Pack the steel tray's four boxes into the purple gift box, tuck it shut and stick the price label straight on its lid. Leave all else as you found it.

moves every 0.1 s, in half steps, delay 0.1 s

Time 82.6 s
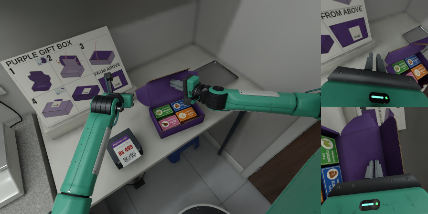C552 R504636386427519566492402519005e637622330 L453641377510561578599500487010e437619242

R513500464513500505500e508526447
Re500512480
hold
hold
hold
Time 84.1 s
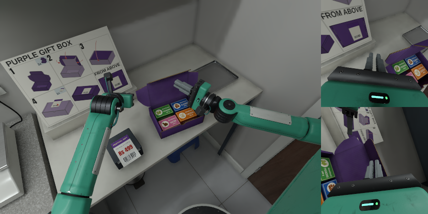C552 R506621376420488559524404514005e639630311 L453641377510561578599500487010e437619242

R517470477493484517500e500516447
R523484478488484510500e500516439
R528502481485486503500e500514435
R533514488482490497500e500512437
R541530498478496490500e500508437
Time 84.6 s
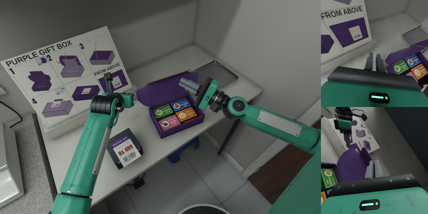C552 R512617371414485549531409527005e640634295 L453641377510561578599500487010e437619242

R550544505474502485500e501504439
R559554511471508482500e501504439
R568558517469514480500e499502441
R575560521469520480500e499500443
R580556519471524482500e498498447
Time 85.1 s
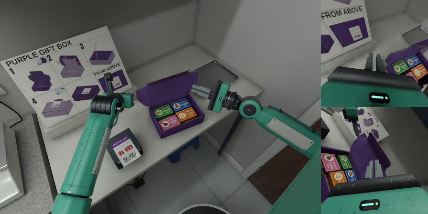C552 R527630374417511554520414548005e641633279 L453641377510561578599500487010e437619242

R580552519475528483500e497500453
R576544517479526484500e495500460
R567536513482524486500e494500466
R555526511485520491500e495498475
R540518506489516494500e495500483
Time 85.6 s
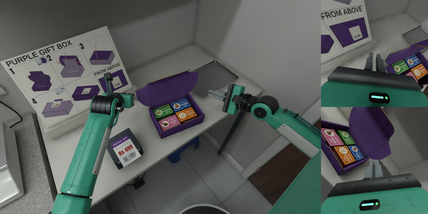C552 R546642379433534566521423560005e642632269 L453641377510561578599500487010e437619242

R524508503494510497500
hold
hold
hold
hold
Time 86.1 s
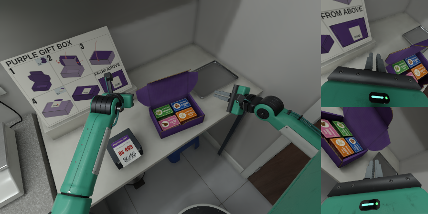C552 R550644379437537568523425562005e641632268 L453641377510561578599500487010e437619242

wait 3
R503496517489504504500 L501500504494500497500
R505496538478508508500 L502504513487500495500
R507494550472512509500 L503504517485500495500
R508496552469512510503 L503504515487500495500
R507494550468512510500
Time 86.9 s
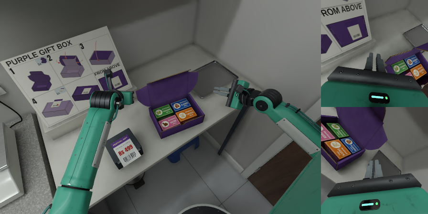C552 R551644387439545566531437571006e636636277 L454642380512567573599496488010e438616248

R503492547468512510503
R497492546469514510500
R491494545469514510500e459512565
R483494544469514510500
R478494541469512510500
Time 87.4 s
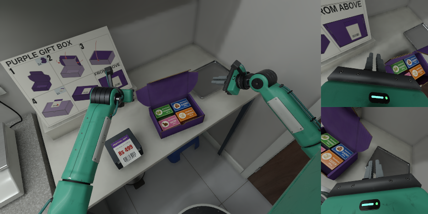C552 R551643401441557558544463581008e626640293 L453642380513569572599495488010e438615249

R472494537469512510500
R467494536469512510500
R463492534469512510500
R461492531469512510505
R464492530472512509500e450494558
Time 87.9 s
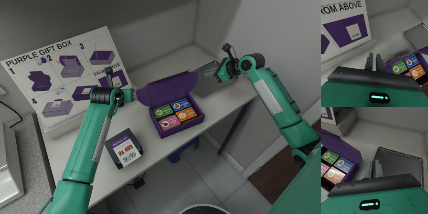C552 R543642411441565547556491583010e612641308 L454642380513569572599495488010e438615249

R469492525476510508500
R483494515485506505500
R493496503
R501498496500500500497
hold
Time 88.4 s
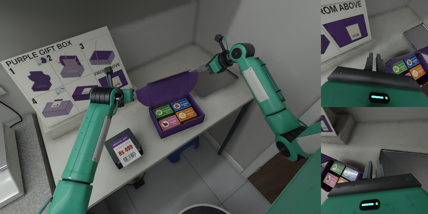C552 R537641416440569540561506579013e606639315 L454642380513569572599495488010e437616249

hold
hold
hold
hold
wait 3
L499498496
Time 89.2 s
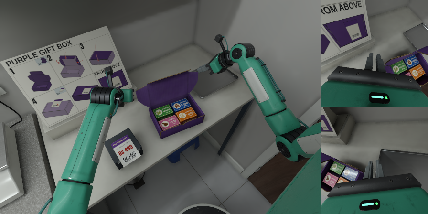C552 R537641416440569541560506580010e606639315 L454642380513569572599495488010e437616249

hold
L499496496
hold
hold
R493496497500488502500 L506500501500514498500
R487498495500474502500 L511500506501528496500
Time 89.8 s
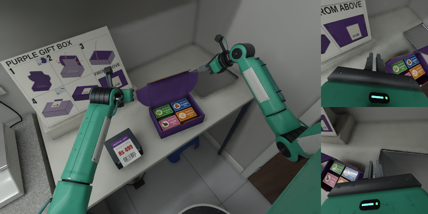C552 R537641416440569540560506580010e607639315 L454642380513569571599494487010e437615249

R485498495499466504500 L512498510501536496500
R483500495497464504500 L515498509501538496500
R485498493497464504500 L515498509501538496500
R485496493497464504500 L515498507501538494500
R485498491497464504500 L513496507501538494500
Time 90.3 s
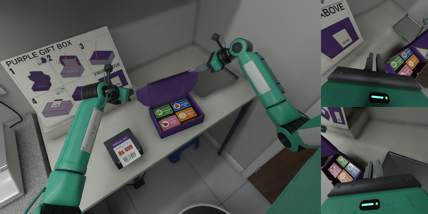C552 R533641415429568519533508594010e609635325 L457642383538567564589491456010e435609256

R485498491497464504500 L513496505501538496500
R487496491499464506500 L514496503501536496500
R487494491499466506500 L515496499503532496500
R495496483500478502500 L515494485502518498500
R502494470502492500500 L516492470504506501500
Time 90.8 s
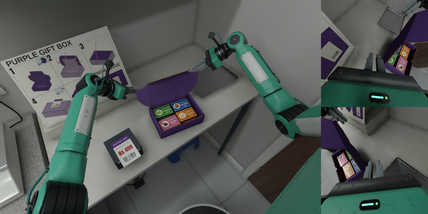C552 R530641414424565495502511599010e608630333 L461642385558565550572489431010e438604264

R508492461504500501500 L515494462504498503500
R510492461504504501500 L515492462504496501500
R511494465504510501500 L515494464502490500500
R512496470502518500500 L512496468502482502500
R512494472502524500500 L512496468500476502500
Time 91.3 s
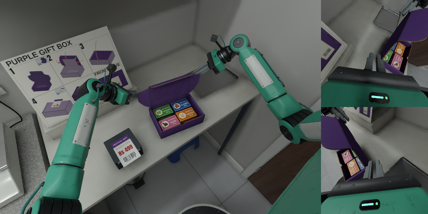C552 R532640405424565499506508600010e612635324 L464641376554564554575492434010e434610252

R511494474502526498500 L510494471500476502500
R507496483 L506496481500484500500
R503498493500506500500
L500500498500498500500
hold
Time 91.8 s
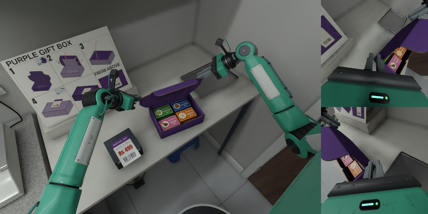C552 R534639401425565511520507598010e614637317 L466640372546565561583492445010e432613246

hold
R506496499508492502500 L493496495507510503500
R513496505515482505500 L485496491515518507500
R519498508519476508500 L480496490519522508500
R521498508519476508500 L479498492519524508500
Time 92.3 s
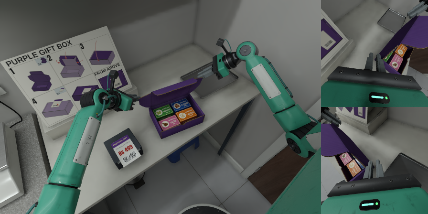C552 R535639402422563509512501599010e616636318 L464640372548563561579499439010e431612245

R519494508513474507500 L479496492513526505500
R515492505506472503510 L483494491506528501510
R509490504496470497500 L489492494496530499500
R508490502491472494533 L493490495490530498524
R508488500489474494500 L495486495489526496500
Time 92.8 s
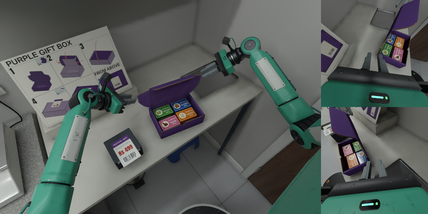C552 R539638405421560492487496599031e619631328 L460639370561560551562504421031e430608250

R507488497491478496500 L496488491491522496500
R503490496494486497500 L498490491494514497500
hold
hold
hold
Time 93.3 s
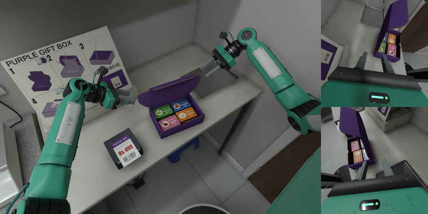C552 R540637405424562479474502597045e618628333 L459638370569561539551498414044e431605255

R481504484506504503500 L521506506506496503500
R463512472511506504497 L542514514509494506497
R457516467511506504500 L551516512511494506500
R464512473507504503496 L541510508509494504495
R473508481502506502500 L530506504502494500500
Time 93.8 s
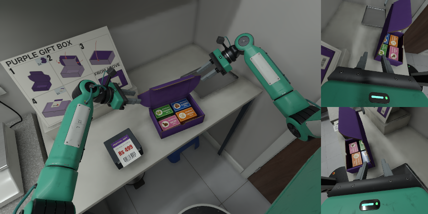C552 R534639400422561485478495597037e616632327 L467640372565561545554505416036e433608254

R480504486494508499478 L520504500494494497479e515510505
R490500490493514497500 L513502496493488497500
R492498490493522497491 L511502494493480497492
R496498491494530497500 L507498493494470497500
R496498489494534497500 L507498493494464497500
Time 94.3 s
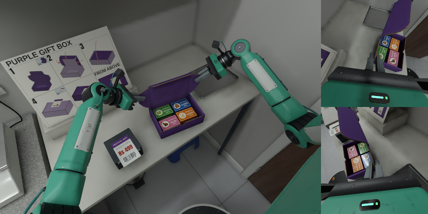C552 R530641398422562493491500600006e615635321 L471642373561562550564500423006e434611251

R496498491496538497500 L505496495496462499500
R496498491496540499500 L505496495496462499500
R496498491498540500500 L507496495498460500500
R494498489500540498500 L509496496500460500500
R494498487500540498500 L509498494500460500500
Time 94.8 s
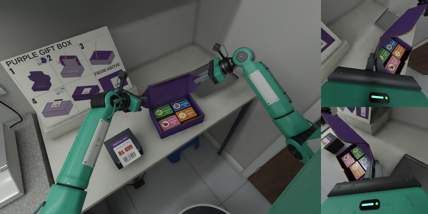C552 R530641396425563517524503597006e613640309 L473641372541564565586497449006e434616244

R494498489500538500500 L509498494500460502500
R494498491502538500500 L509498496500460502500
R494498491502532498500 L509498498502468502500
R495498493500518498500 L504498499502484500500
R498498498500506500500 L502498498500494500500
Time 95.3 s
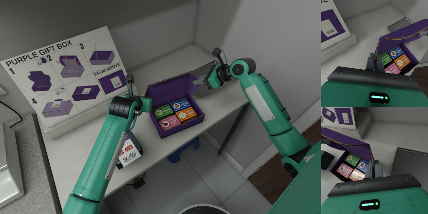C552 R529641394434564540553502585005e606644297 L475641371518564575597498478006e441623241

hold
hold
R499498496500510500500e465506481 L503498496500490500500
R497498493500518500500e433510459 L505496497500482500500
R495498493500522498500e414510449 L507496497500478500500
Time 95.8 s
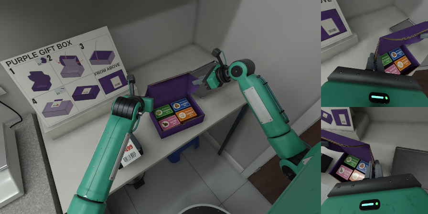C552 R528641394436564543557502582006e599645293 L475641371514564575599498483006e444624241

R497498493502524498500e414504449 L507496497502476502500
R499498494502520498500e429500456 L505496495502480502500e526514503
R505498495502512500504e455498471 L501496494504486503503e506504499
R514496501506492501500 L491496492504506503500
R522494504507476503512 L484498487506526503510
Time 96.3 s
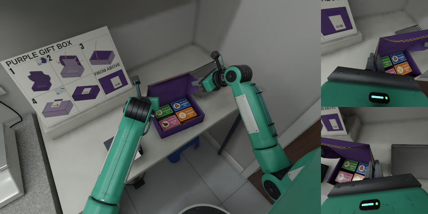C552 R528641393443564552568501573009e587646284 L476641370502563578600499498008e447626241

R533492500506470503500 L478494477506532501500
R540490493504472503503 L476490467504528501500
R549486487502476500500 L472484456502524500503
R553484490500480500497 L468484453500520500500
R542494512500488500500 L462496476500512500497
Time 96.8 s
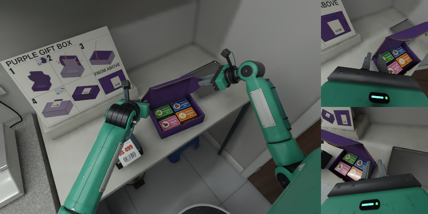C552 R538638393431561540549499587021e603645291 L469639363520561577597501474021e432619231

R523508537500496500489 L458508508500506500489
R499512547500498500500 L467512532
R484508542 L480508539
R486502522 L495500526502500500500
L499498506
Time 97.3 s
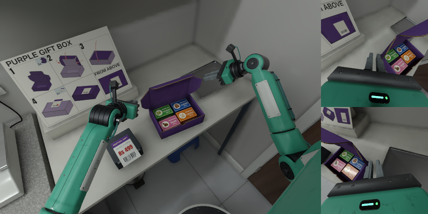C552 R540640402430561536545499589009e603644299 L461641368523561576595501470010e429616235

hold
hold
R487498493504512503500 L508498502502486500500
R474498489506524503500 L517500505504474501500
R475498471504526503500 L532498492504474501500
